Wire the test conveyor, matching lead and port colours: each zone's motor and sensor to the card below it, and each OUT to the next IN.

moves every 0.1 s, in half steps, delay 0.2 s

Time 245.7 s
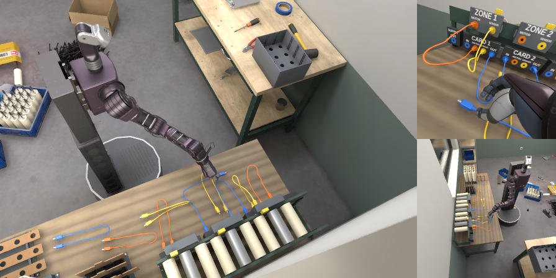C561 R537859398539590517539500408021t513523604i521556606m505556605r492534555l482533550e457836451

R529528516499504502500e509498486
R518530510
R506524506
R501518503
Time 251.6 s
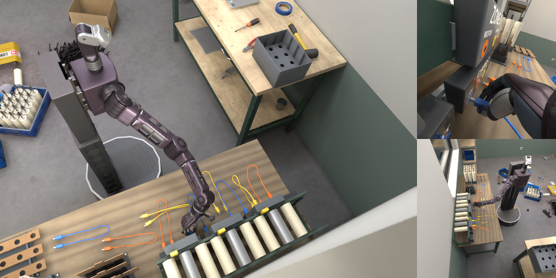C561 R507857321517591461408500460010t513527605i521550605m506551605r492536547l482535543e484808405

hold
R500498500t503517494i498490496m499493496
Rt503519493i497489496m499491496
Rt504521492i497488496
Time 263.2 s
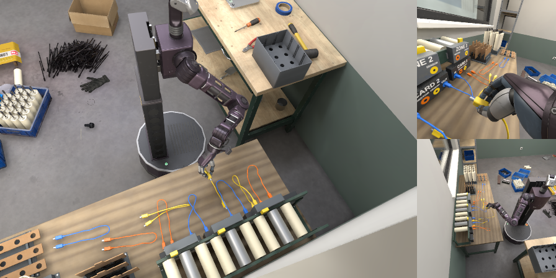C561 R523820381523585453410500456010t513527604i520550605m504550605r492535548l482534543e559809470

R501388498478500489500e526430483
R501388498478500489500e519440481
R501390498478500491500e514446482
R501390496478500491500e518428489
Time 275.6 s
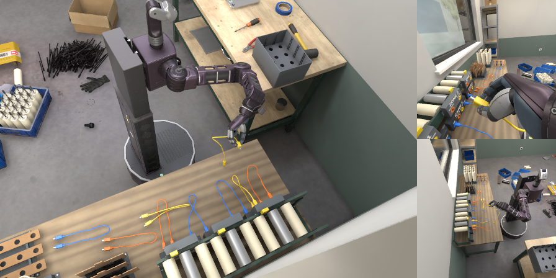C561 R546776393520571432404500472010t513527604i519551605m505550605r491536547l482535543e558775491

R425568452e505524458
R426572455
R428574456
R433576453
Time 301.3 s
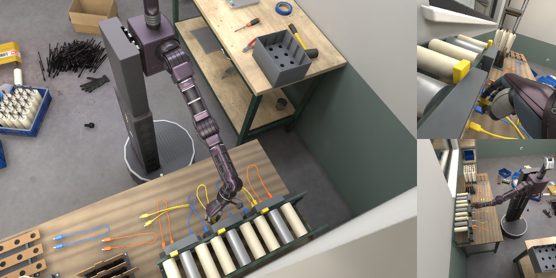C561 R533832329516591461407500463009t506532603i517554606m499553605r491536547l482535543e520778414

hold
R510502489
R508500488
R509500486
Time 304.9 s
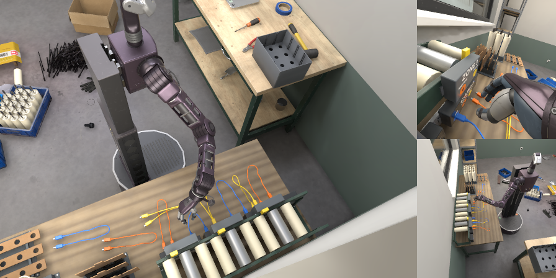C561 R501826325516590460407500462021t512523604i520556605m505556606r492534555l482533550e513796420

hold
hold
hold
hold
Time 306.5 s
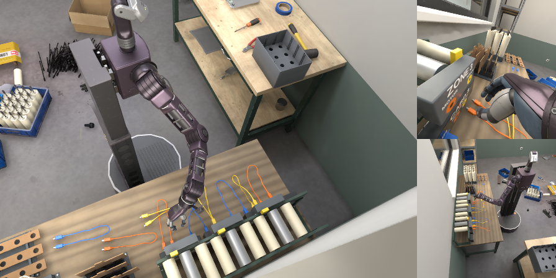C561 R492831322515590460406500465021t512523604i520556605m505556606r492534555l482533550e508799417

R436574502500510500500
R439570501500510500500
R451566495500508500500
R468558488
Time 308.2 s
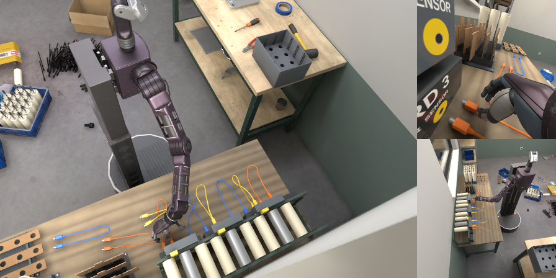C561 R475862314511590459403500475021t512523604i520556605m505556606r492534555l482533550e490805405

R504524495
R500516500
R499508502
hold
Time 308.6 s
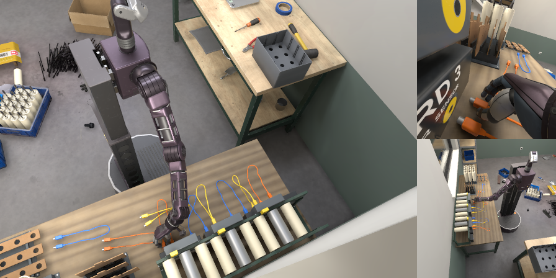C561 R476868310511590459403500475021t512523604i520556605m505556606r492534555l482533550e484802397

hold
Rt500505500i500496500m500495500
hold
Ri500496500m500495500
Rt500504500i500496500m500495500
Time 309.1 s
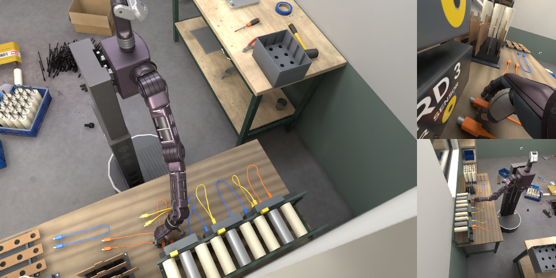C561 R476868310511590459403500475019t512523604i520556605m505555605r492534555l482533550e484802396

Rt500499500i500496500m500499500
Rt500501500i500499500
Rt501510497i499497499m499496498r500500499l501500499
Rt502518494i499494498m499492497r500500498l501500498
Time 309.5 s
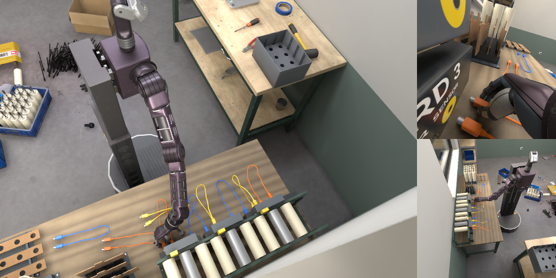C561 R476868310511590459403500475013t512525605i520551606m506552605r492534555l482533550e484802396

R501498504t503522492i499491497m499490496r500500497
R501484504t502520492i499491496l501500498
R501466504t502517494i498491497r500500498l501500498
R498446512500496500500t501513496i498493498m500492497r500500498
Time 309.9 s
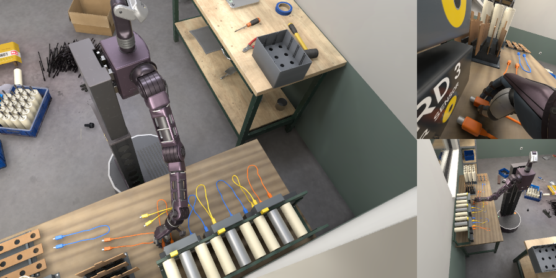C561 R476868310511590459403500475010t512529604i520551605m505551605r492533553l482533548e484802396

R494434525500492500500i499493498r500500498l500500498
R490422543498488499500t502515495r500500498l500500498
R486410554498484499500t502517494i499492497m500491496r500500498
R485402560497482501500t502519492i498491496r500500498l500500498
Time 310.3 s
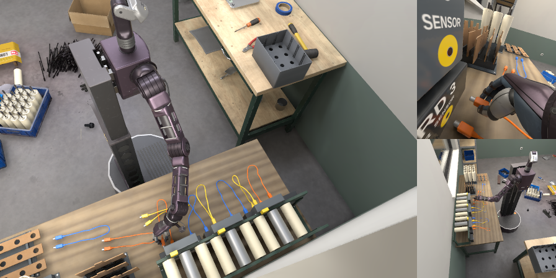C561 R475857313513590459404501472010t512528604i520551605m505551605r492533551l483533546e489805404

R486400556496482501500t502520492m499490495r500501498l500501498
R489396547492486498500i499491497
R490390537489490494500
R494386523485494493500e528486505
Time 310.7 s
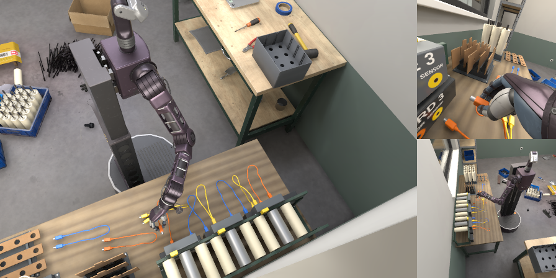C561 R473837324518589459408500460010t512529604i519551605m505551605r492534548l482533544e494808418

R496384513482496492500e555464493
R498384506480498491500r500501499l500501499e567450482
R499384504478500491500e571438477
R499386504478500489500e566432471
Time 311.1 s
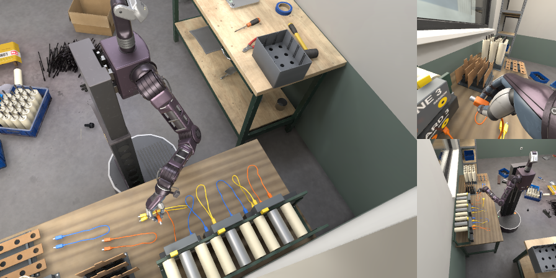C561 R472814328524583450410500456010t512529604i520551605m505551605r492534548l482534543e501806421

R496386505478500489500e561428467
R497386503478500489500i498490496r499501500l500501500e557420466
R499384504478500489500e557408468
R499386504478500491500e545412471
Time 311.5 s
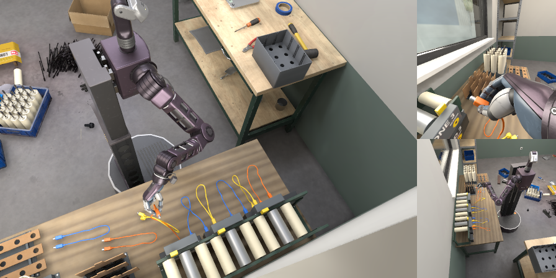C561 R472790328530573438410500456010t512529604i520551605m505551605r492535547l482535543e514792415

R499392504478500491500e536418474
R499406504482500492500e528424478
R497420503486500491500e521438482
R497438503487500494500e513452487
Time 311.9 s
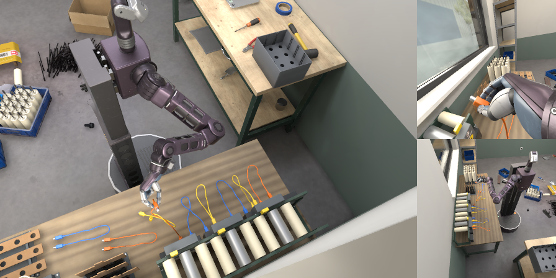C561 R472765328535559428410500456010t512528604i520551605m505551605r491536547l482535543e525770408

R499454504491500495500e512464495
R501474503e507478498
R501490503498500499500e502492501
hold
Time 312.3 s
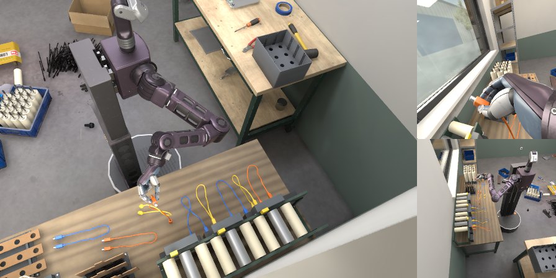C561 R472756328537554424410500457010t512528604i520551605m505551605r491536547l482535543e527763406

hold
hold
hold
hold
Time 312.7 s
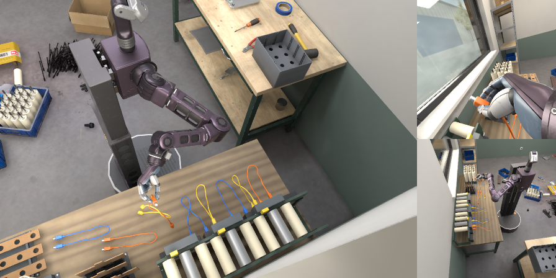C561 R472755328537553424410500457010t512528604i520551605m505551605r491536547l482535543e527762406

hold
hold
hold
hold
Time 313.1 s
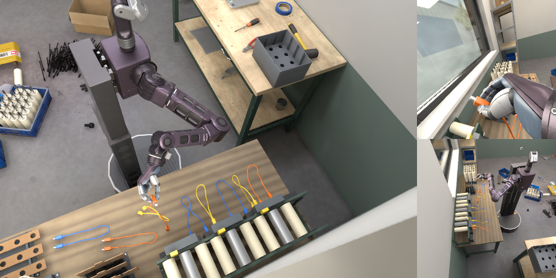C561 R472755328537553424410500457010t512528604i520551605m505551605r491536547l482535543e527762406

hold
Rt501519492
hold
hold
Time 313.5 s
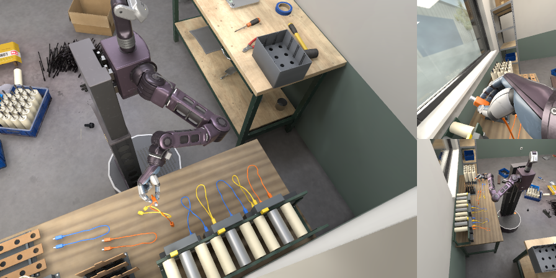C561 R472755328537553424410500456010t512528604i520551605m505551605r491536547l482535543e527762406

hold
hold
hold
hold
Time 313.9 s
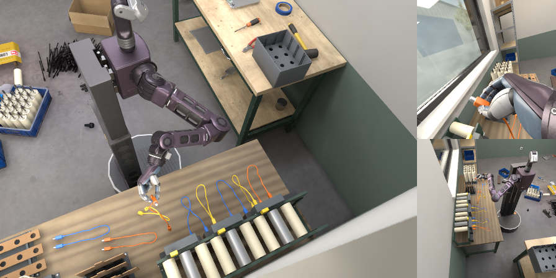C561 R472755328537553424410500456010t511528604i520550605m505551605r491536547l482535543e527762406

hold
hold
hold
hold
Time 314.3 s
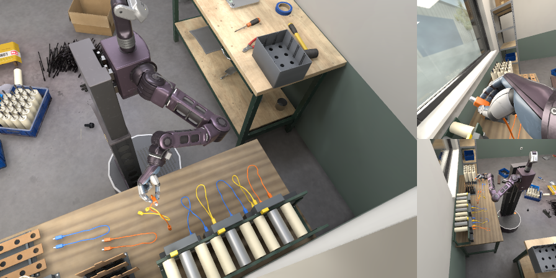C561 R472755328537553424410500456010t511528604i520550605m505551605r491536547l482535543e527762406

hold
hold
hold
hold
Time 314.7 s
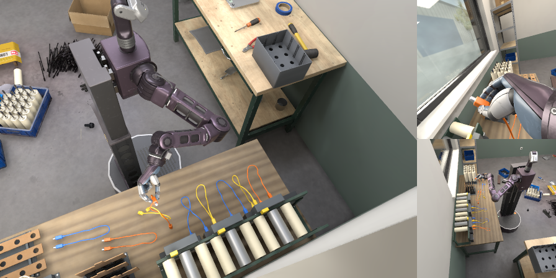C561 R472755328537553424410500456010t511528604i520550605m505551605r491536547l482535543e527762406

hold
hold
hold
hold
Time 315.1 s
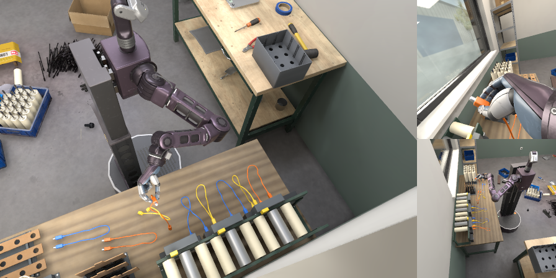C561 R472755328537553424410500456010t511528604i520550605m505551605r491536547l482535543e527762406

hold
hold
hold
hold
hold
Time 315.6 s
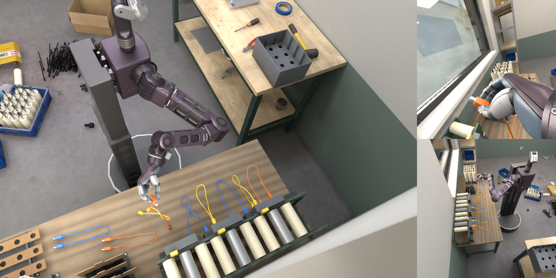C561 R472755328537553424410500456010t511528604i520550605m505551605r491536547l482535543e527762406

hold
hold
R499482502e505480497
R499466502e508462494
R499448504e506444489
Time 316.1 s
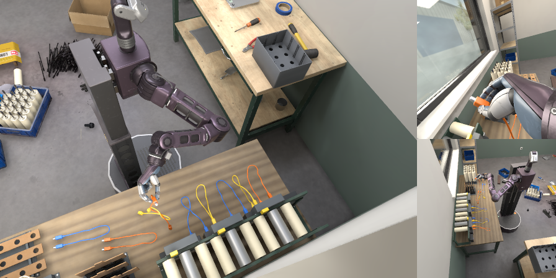C561 R472755328537553424410500456010t511528604i520550605m505551605r491536547l482535543e527762406

R499438504e507436492
R499424504e502430488
R499418502t503519493m500489495e501430490
R499412502
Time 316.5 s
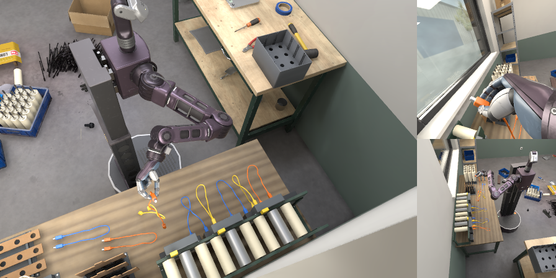C561 R472742328537553424410500456010t511528604i520550605m505551605r491536547l482535543e529749404

R499416502e494434494
R499424504e496432501
R499436504e495442503
R499450504e496456505
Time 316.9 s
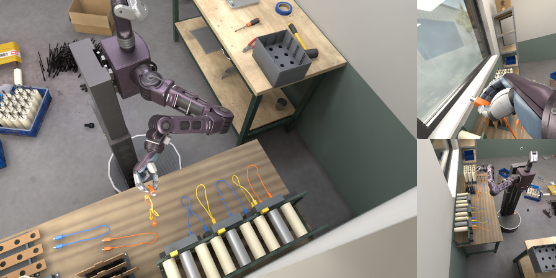C561 R472727328537554424410500457010t512528604i520550605m505550605r491536547l482535543e528739402

R499464502e499462510
R499480502e499476508
hold
hold
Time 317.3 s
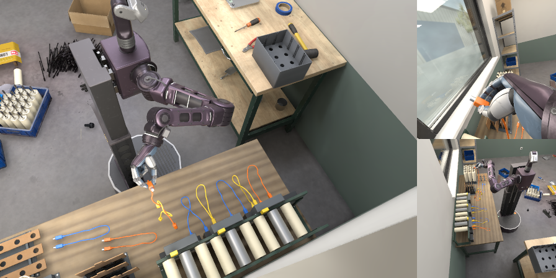C561 R472718328537553424410500457010t512528604i520550605m505550605r491536547l482535543e527728403

hold
hold
hold
hold
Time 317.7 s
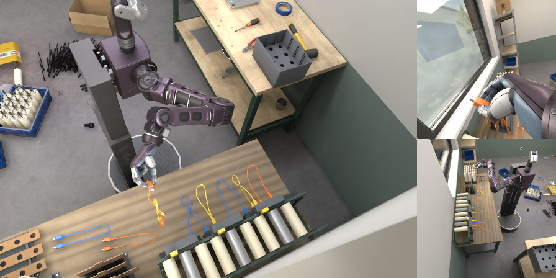C561 R472718328537553424410500457010t512528604i520550605m505550605r491536547l482535543e527727403

hold
hold
hold
hold
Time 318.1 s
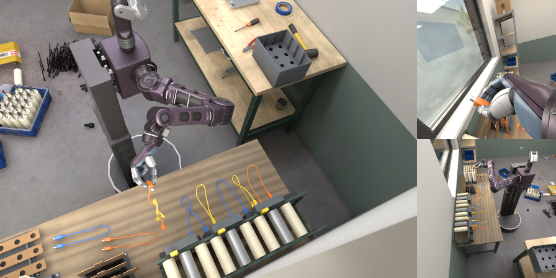C561 R472718328537553424410500457010t512528604i520550605m505550605r491536547l482535543e527727403

hold
hold
hold
hold
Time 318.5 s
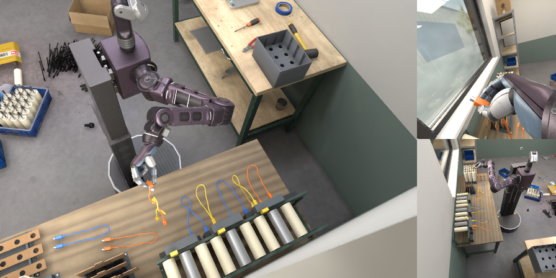C561 R472718328537553424410500457010t512528604i520550605m505550605r491536547l482535543e527727403

hold
hold
hold
hold
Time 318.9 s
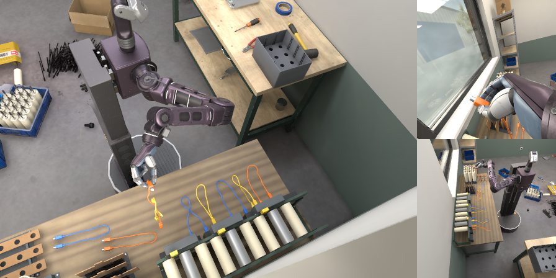C561 R472718328537553424410500457010t512528604i520550605m505550605r491536547l482535543e527727403

hold
hold
hold
hold
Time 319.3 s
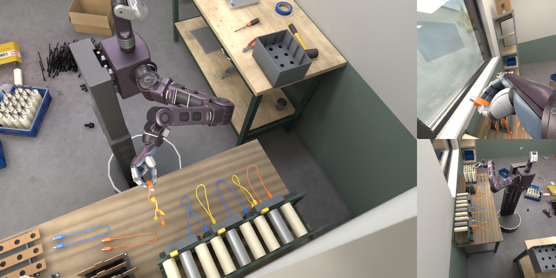C561 R472718328537553424410500457010t512528604i520550605m505550605r491536547l482535543e527727403

hold
hold
hold
hold
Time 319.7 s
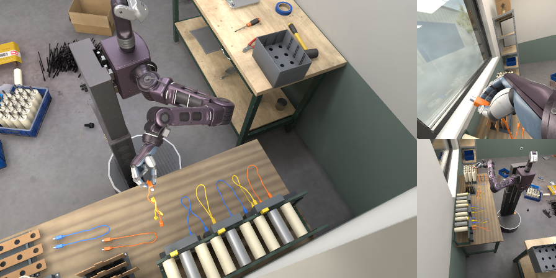C561 R472718328537553424410500457010t512528604i520550605m505550605r491536547l482535543e527727403

hold
hold
hold
R498498512
